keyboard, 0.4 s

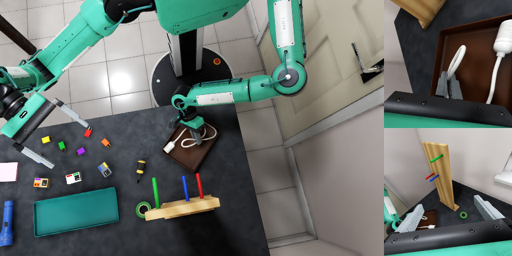R -300 610 115, 72 45 -52, -57 -4 -82, 110. L 22 1050 207, 27 72 -64, -64 63 44, 6. Camera 1092, 0 97 24, 100 0 0

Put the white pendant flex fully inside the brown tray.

L> d7 s22 q3 j1 x6
